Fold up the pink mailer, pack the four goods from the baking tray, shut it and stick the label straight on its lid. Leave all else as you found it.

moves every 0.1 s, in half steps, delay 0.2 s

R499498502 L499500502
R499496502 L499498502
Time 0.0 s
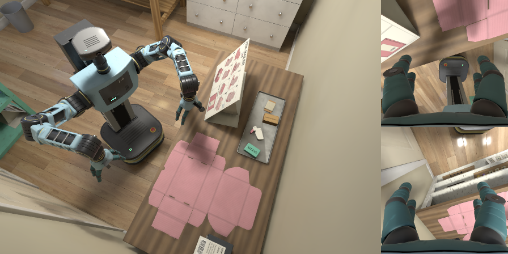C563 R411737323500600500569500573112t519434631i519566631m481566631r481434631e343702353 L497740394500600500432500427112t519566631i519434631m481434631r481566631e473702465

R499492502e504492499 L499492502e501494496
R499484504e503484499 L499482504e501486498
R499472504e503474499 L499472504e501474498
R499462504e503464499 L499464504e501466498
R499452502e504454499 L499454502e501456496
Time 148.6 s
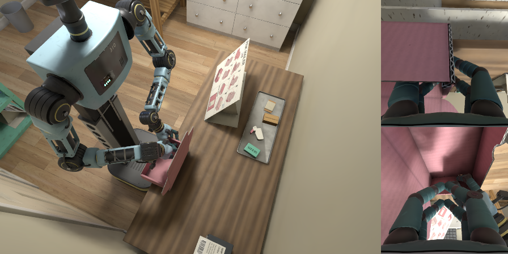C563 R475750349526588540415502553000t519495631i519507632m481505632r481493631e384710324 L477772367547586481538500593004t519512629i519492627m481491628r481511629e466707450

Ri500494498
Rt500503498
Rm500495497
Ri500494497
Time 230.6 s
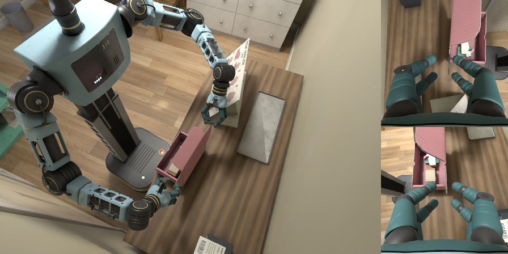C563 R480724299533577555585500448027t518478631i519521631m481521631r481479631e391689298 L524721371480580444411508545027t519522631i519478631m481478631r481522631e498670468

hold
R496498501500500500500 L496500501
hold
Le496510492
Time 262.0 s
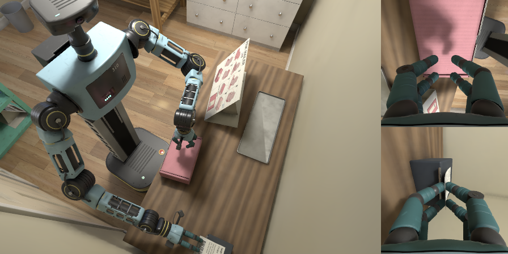C563 R506757249588530463528405488000t518495631i519508632m481509631r481495631e392716299 L492745356500600500404500529022t519519631i519481631m481481631r481519631e501699432

R487438507496500492500
R494464505 L499500502
hold
hold
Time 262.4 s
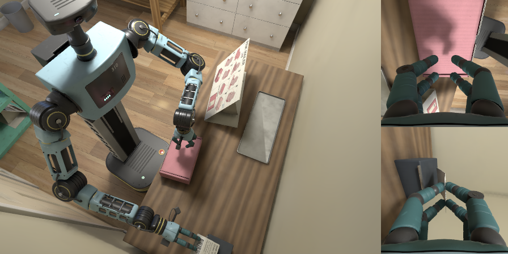C563 R504745250589527463524404490000t518495631i519508631m481509631r481495631e385716298 L492745356500600500404500529022t519519631i519481631m481481631r481519631e501699432

hold
hold
hold
Re502490488
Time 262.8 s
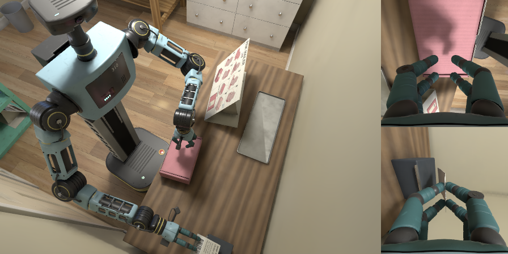C563 R504744250589525463524403490000t518495631i519508632m481509631r481495631e384716298 L492745356500600500404500529022t519519631i519481631m481481631r481519631e501699432

hold
R497498510e496486484
R487498548500498500500e478504504 L502494501
R476500591500496500500e458524529 L504490499
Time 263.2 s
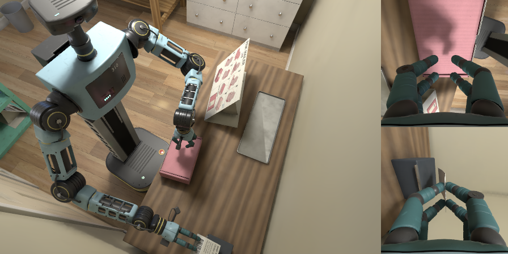C563 R504744250589525462523403490000t518495631i519508632m481509631r481495631e384715297 L492745356500600500404500529022t519519631i519481631m481481631r481519631e501699432

R467500628 L507484498
R463500641500496500500 L507484498
R461498645500496500500 L507482498
R462500643 L508484496
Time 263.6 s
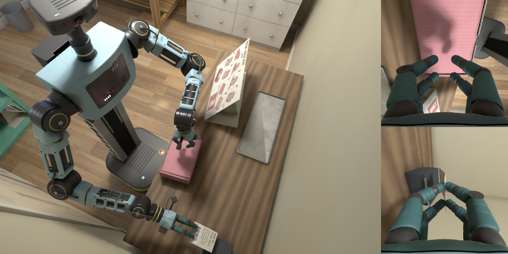C563 R500744264590526464524403490000t518495631i519508631m481509631r481495631e378718300 L493744356500600500404500529022t519519631i519481631m481481631r481519631e501698432

R462500643500496500500 L508484494
R461500645500496500500 L508484494
R461500645501496498500 L508482496
R461500645499496497500e457522598 L505482497
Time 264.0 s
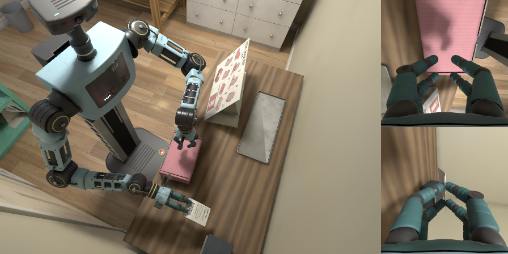C563 R494744287590526466525404491000t518495631i519508631m481509631r481495631e369724312 L494741355500600500404500529022t519519631i519481631m481481631r481519631e502697431

R461500645499496497500e460516603 L507482498
R461500645498496499500 L508484496
R461500645500496500500 L508484496
R461500645500496500500 L508484496
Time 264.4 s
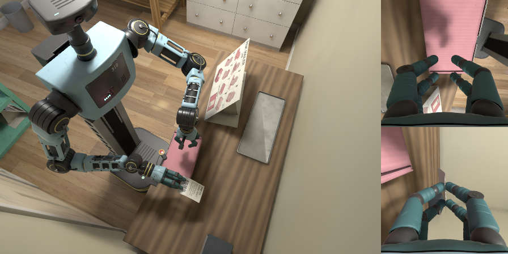C563 R488745310591526468524403492000t518495631i519508631m481509631r481495631e362728328 L495738354500600500404500529022t519519631i519481631m481481631r481519631e502696430

R462500643500496500500 L508484496
R461502641500496500500 L506484495
R464500629 L506484495
R470500612501496498500e474462605 L506486495
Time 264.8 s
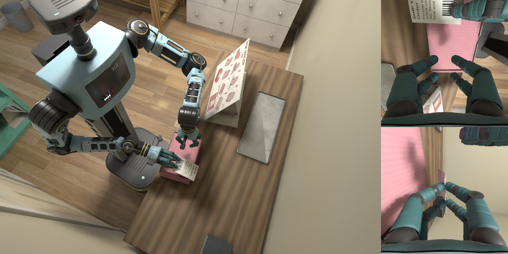C563 R482745333592526470525403492000t518495631i519508631m481509631r481495631e356728347 L497736353500600500404500529022t519519631i519481631m481481631r481519631e502695428

R481500576
R489500541
L498498499500502500500
L498498499
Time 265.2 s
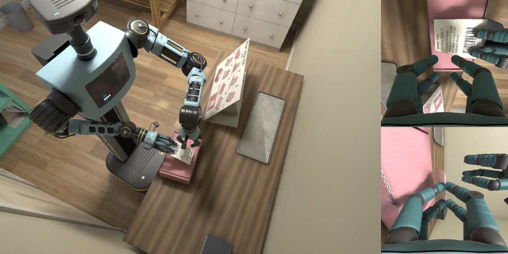C563 R478745350592526471525403492000t518495631i519508631m481509631r481495631e351722365 L498734353500600500404500529022t519519631i519481631m481481631r481519631e503694427

Ri500494498m500495498
L497498501500500500500
hold
hold
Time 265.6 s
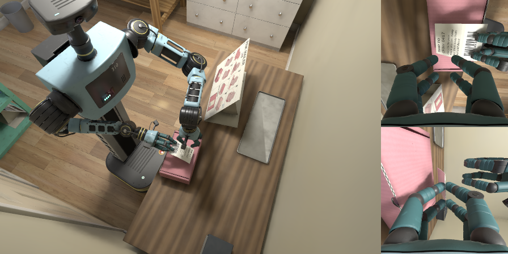C563 R478745351592525472524403492000t518495631i519508632m481509631r481495631e351721367 L498734352500600500405500530022t519519631i519481631m481481631r481519631e503694427

R498500499
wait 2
R504522501500498500500 L499522491504500514500t500495500i500505500m500505500r500495500
R510542501499498502500 L499544483508498528500
R508548500504498514500 L499562475511498539500t500499499i500502499m500502499r500497499
R500542500508500530500 L500568473512498541500t500494498i500510497m500510497r500490497
R493532502513500540500 L500570473512498543500t500497499i500504499m500504499r500496499
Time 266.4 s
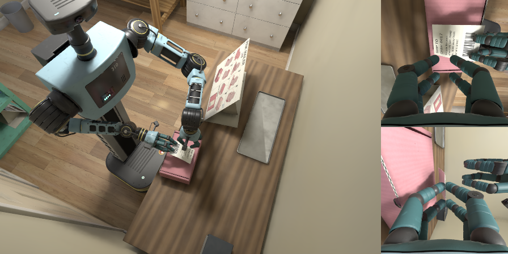C563 R479747351593525472524403493000t518495631i519508632m481509631r481495631e352722367 L498737352494600502405494529015t519516631i519484631m481484631r481516631e502694426

R492524504512498541500 L498570474510498541500t500493498i500509497m500510497r500491497
R494516506509496532500 L497570482508498530500t500491496i500513494m500513494r500487494
R496508505 L496570492t500503502i500495502m500495502r500505502
L496562499
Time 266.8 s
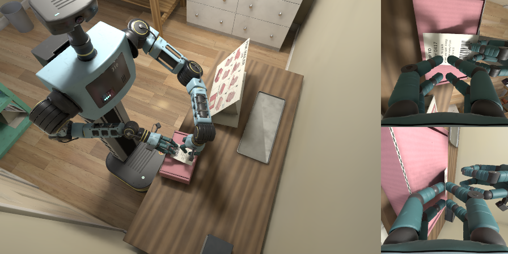C563 R479753350588540473538408488000t518495631i519508632m481509631r481495631e354725360 L498747348473596508408472527006t519512630i519490629m481490629r481510629e497696417

R497500501501500503500 L497552503
L497532501
Rt500502499i500495498m500496498r500503499
R500500500t500501500i500498500m500499500r500501500 Li500494503
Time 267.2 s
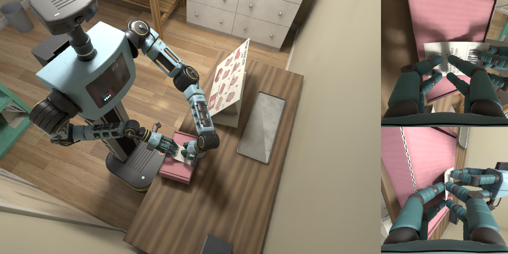C563 R478755351583550476548413486000t518495631i519508632m481509631r481495631e356727357 L497758346463592511411462526008t519514631i519489630m481488630r481513631e493698412

Rt500499500i500501500m500501500r500499500 Li500492504m500492504
Rt500497500i500503500m500504500r500497500 Li500491504m500491504
Rt500494500i500505500m500506500r500495500 L495512503i500489505m500489505
Rt500485499i500511499m500511500r500485499 Li500488505m500488505
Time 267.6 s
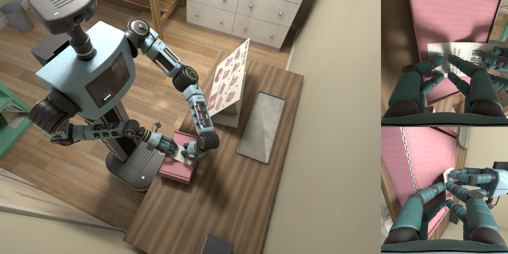C563 R478755351583550476548413486000t518495631i519508632m481509631r481495631e356727357 L498759346464593510411463526006t519514631i519492628m481492628r481514631e493698412

Rt500485499m500507500r500484499 Li500486505m500486505
Rt501487499i500506499r500485498 Li500485506m500485506
Rt501493499r500490499 Li500484506m500484506
Ri500498500m500499500r500497500 Li500483506m500483506
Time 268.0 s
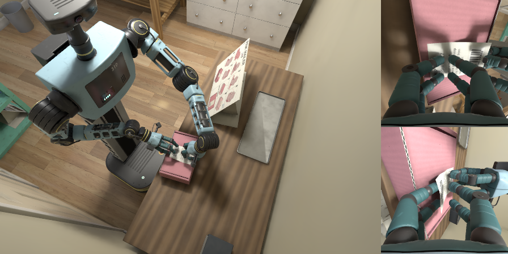C563 R478755351583550476548413486020t518481631i519517631m481518631r481483631e356727357 L498759346464593510411463526006t519514631i519492628m481492628r481514631e493698412

Rt500503500i500494498m500495498r500508499 Li500481506m500481506
Li500480506m500480506
R497500501501500504500t500504500m500496499 Li500479506m500479506
R503498497507502525500 Li500478506m500479506
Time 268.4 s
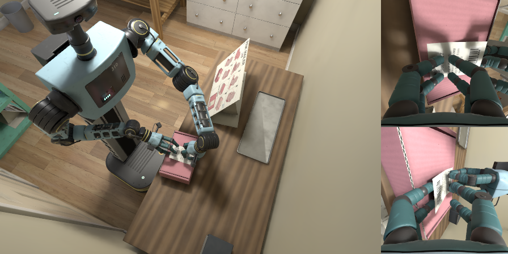C563 R479755351583550476548413486024t519477630i519517631m481518631r481477630e357727357 L497759346464593510411463526006t519514631i519491629m481491629r481514631e493698412

R508498496516502551500t500502500r500502500 Lm500478506
R512502495522500572500i500499500m500499500 Li500477506m500477506
R511508497524498579500t500502500 L499518502i500477505m500477505
R504508501519498560500i500498500m500499500r500501500 Li500477505m500476505
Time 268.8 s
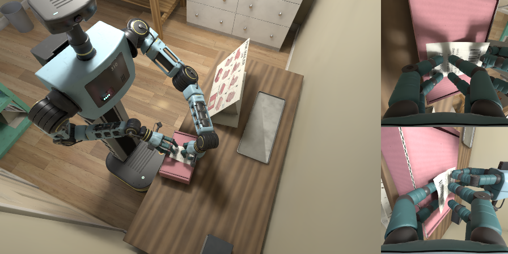C563 R478755351577559476556419483017t519480630i519513629m481514629r481484630e360728357 L497758346464593510411463526008t519514631i519490630m481490630r481514631e493698412

R494504505511498539500i500499500r501500500 Li500477505
R481500507i500500501m500500501 Li500476505m500476505
R475498507t500499501i500507502m500506502r500496501 Lm500475505
R480498504501500503500 Li500475504m500474504
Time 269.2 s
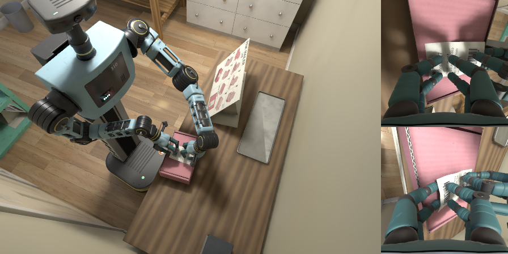C563 R478757351552584484580445476013t519482630i519512629m481513629r481485630e376731360 L497758346464593510411463526009t519514631i519489631m481489631r481514631e493698412

Rt500499501i500506501m500505501 Li500475504
R498502499 Li500475504m500474504
Li500475504
hold
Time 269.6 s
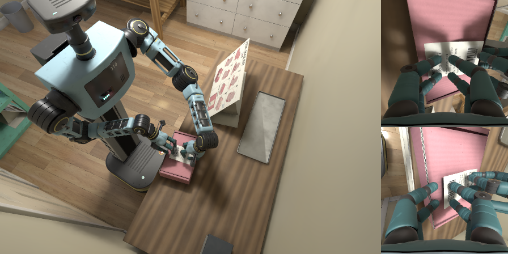C563 R475756352550585485582448476020t519481631i519518631m481518631r481482631e374730361 L497758346464593510411463526011t519514631i519487630m481487630r481514631e493698412

Lm500474505
Li500475505
Li500474505
R506502495 Lm500473505
R508504494
hold
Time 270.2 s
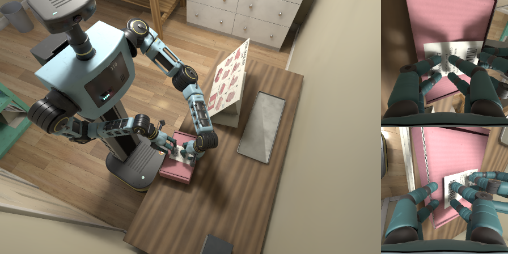C563 R475756352550585485582448476022t519481631i519519631m481519631r481481631e374730361 L497758346464593510411463526011t519514631i519487630m481487630r481514631e493698412

Li500474505
hold
Lm500473505
hold
R504502495t500497500i500503500m500504500r500496500 L504520501i500474505m500472505
R493488469500494500500t500486500i500514500m500514500r500486500 L504500501
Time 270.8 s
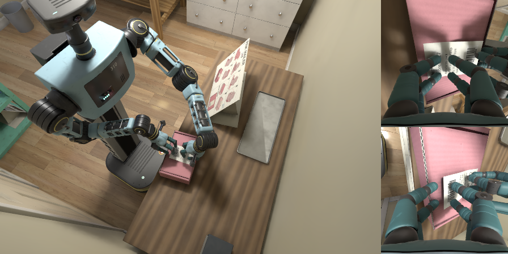C563 R475757352550585485582448476022t519481631i519519631m481519631r481481631e375730361 L496758346464593510411463526011t519514631i519486631m481487631r481514631e493698412

R480472435499486502500 L504476501501500498500t500503500i500470504m500469503r500503500
R476466401501480503500r500490500 L503476497492502466500t500505500i500469503m500467502r500505500e522498538
R479472378499478502500 L496490492480504429500i500474500
R486482370500476500500 L489518495479504426500i500486499m500490499
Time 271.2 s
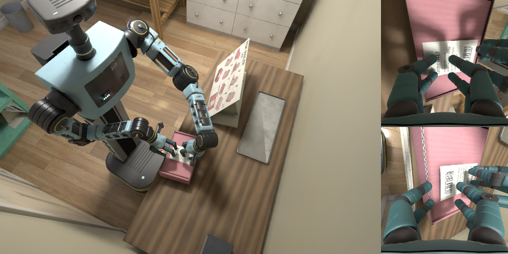C563 R473754346550586487583448479045t519469631i519530631m481530631r481470631e374731359 L497756346465593510411464526026t519516631i519474634m481473634r481515631e494698413

R491488367500476500500 L484538499484502451500i500511498m500516498
R502492366500476500500 L489538501i500522498m500524498
R517494365499478502500 L496528501i500522498m500521498
R533498366499478502500 Li500519497m500517498
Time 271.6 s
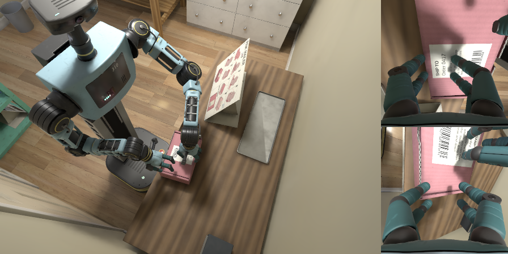C563 R471752326551586495586449491049t519467631i519533631m481533631r481468631e374732347 L497758345499600501404499530041t519519631i519461634m481464633r481519631e497700420

R543496373499478502500 L495516503t500499500i500512497m500512498r500499500
R538496405500484500500 L493496502t500493498i500515495m500514496r500490497
R523494444 L491472501i500514496m500513496
L472468508
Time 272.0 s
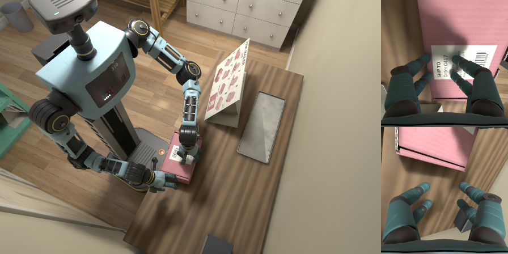C563 R477752305550587502587450502049t519467631i519533631m481533631r481467631e381732332 L497759345501600500404501529037t519520631i519467633m481468633r481520631e496701421

L450474518t500497499i500508498m500507498r500495498
R497498503498500499500 L448508519t500505501i500502501m500502501r500508502
L464538514t500506502i500500502
L486542506m500499502
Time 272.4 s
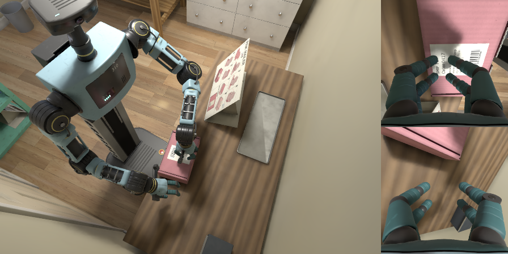C563 R479751300550587503586450504050t519467631i519533631m481533631r481467631e385731327 L492755346500600500404500530015t519513629i519482629m481481629r481510628e497701422

L497530503
hold
L499514504i500498501
L499494504e506492500
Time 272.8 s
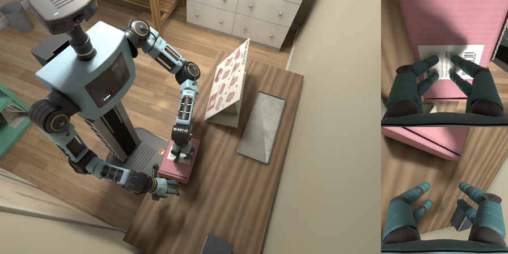C563 R478751301550587502586450504050t519467631i519533631m481533631r481467631e385731327 L490759347501600500404501529020t519519631i519482630m481482630r481518631e495703423

L497470503
L478466510
L453476517
L449508518
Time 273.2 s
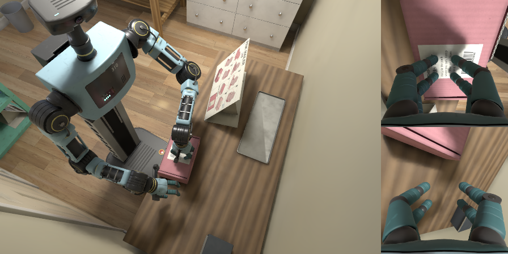C563 R479751300550587503587450504050t519467631i519533631m481533631r481467631e385731327 L490757347500600500404500530022t519519631i519481631m481481631r481519631e496702423

L462538513
L484542505
hold
hold
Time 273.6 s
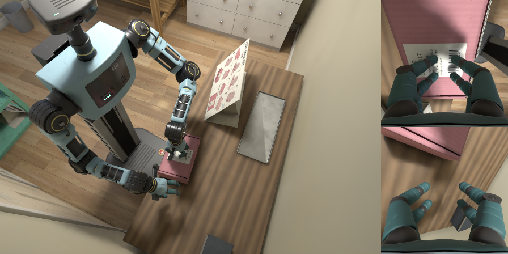C563 R478751301550587502586450504050t519467631i519533631m481533631r481467631e385731327 L483759349500600500404500530022t519519631i519481631m481481631r481519631e496704424

Li500499501
L497494501
L497468501
L497462501m500500501
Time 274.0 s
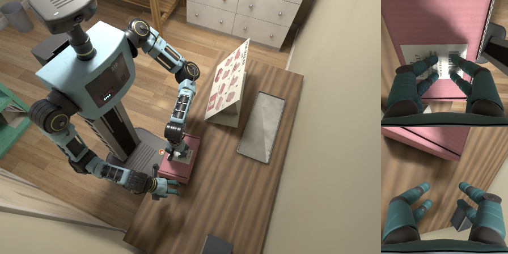C563 R478751301550587502586450504050t519467631i519533631m481533631r481467631e385731327 L483759349501600500404501529021t519519631i519481630m481481630r481519631e495704424

L499466502
hold
hold
hold
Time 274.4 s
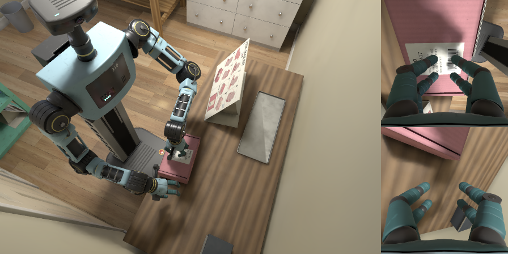C563 R479751300550587503586450504050t519467631i519533631m481533631r481467631e385731327 L483755349500600500404500530022t519519631i519480631m481481631r481519631e496703424

hold
hold
hold
R497498503 L497498501
R496498507
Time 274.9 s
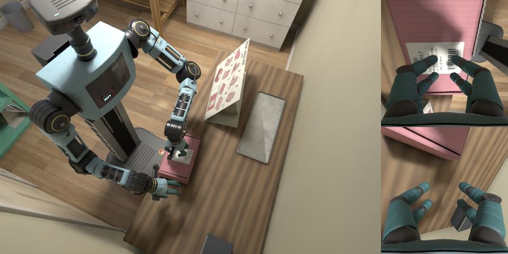C563 R479751300550587502586450504050t519467631i519533631m481533631r481467631e385731327 L483754349500600501404500530022t519519631i519480631m481481632r481519631e496703424

hold
R496498505 L497500501
hold
hold
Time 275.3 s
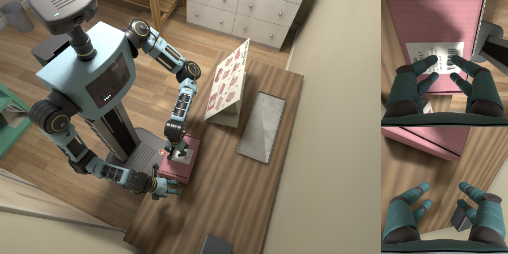C563 R478751301550587502586450504050t519467631i519533631m481533631r481467631e385731327 L483754349500600500404500530022t519519631i519480631m481481632r481519631e496703424

hold
L496466513t500508500i500492500m500492500r500508501
L494434525t500519500i500482500m500481500r500519501
L497412545i500483500e528472530
L500412561500500500500e537462543
L507424578m500495499r500506499e544448560
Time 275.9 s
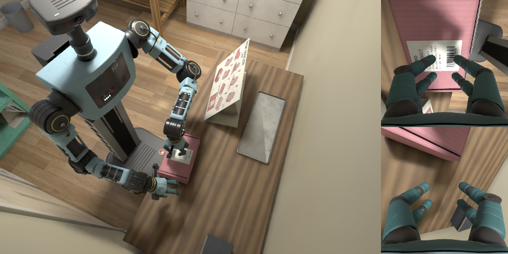C563 R478751301550587503586450504050t519467631i519533631m481533631r481467631e385731327 L482750350500600500404500529037t519527632i519474632m481474632r481525632e497702425

L510436589e546438575
L513448600502498501500e537446589
L514456605e525458596
L514466609
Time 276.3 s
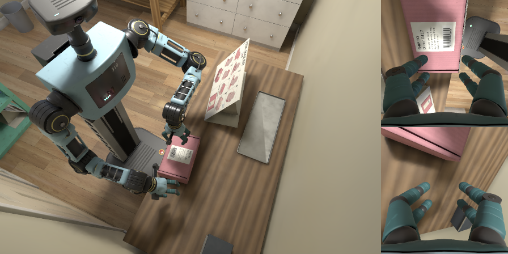C563 R478751301550587503586450504050t519467631i519533631m481533631r481467631e385731327 L483737361500600499404501530059t519538631i519463631m481462631r481538631e503695434

L516472605
L512484577
L505492544
L501498517
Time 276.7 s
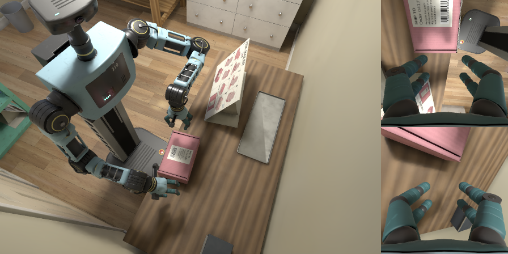C563 R478751301550587503586450504050t519467631i519533631m481533631r481467631e385731327 L486731377500600499404501529059t519538631i519463631m481462631r481538631e506689450

hold
hold
hold
L495510456501500498500
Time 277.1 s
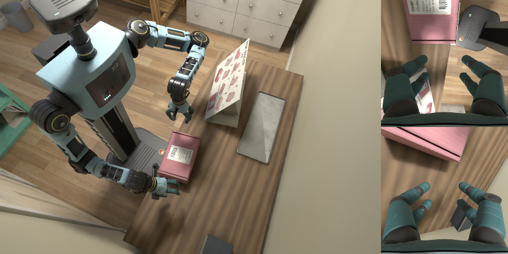C563 R478751301550587502586450504050t519467631i519533631m481533631r481467631e385731327 L487730382500600500404500529059t519538631i519463631m481462631r481538631e506688455

L490522409499500496500
L488538371497500495500
L485550359498500493500
L485568366496500492500
